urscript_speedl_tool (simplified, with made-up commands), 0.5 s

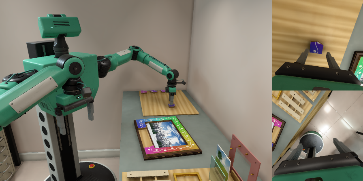R -213 345 605, -1 100 -1, -60 -1 -80, 110. L 253 583 1335, -1 100 0, -2 0 -100, 63. Base. Camera 638, -1 35 94, 100 1 0

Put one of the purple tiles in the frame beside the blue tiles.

right: speedl(in_tool([0.000, 0.000, 0.000, 0.00, 0.00, 0.00]), a=5)
right: rq_move(0)
left: speedl(in_tool([0.004, -0.006, 0.007, 0.00, 0.00, -0.03]), a=5)
left: rq_move(109)
set_base([0.000, 0.000, 0.000])
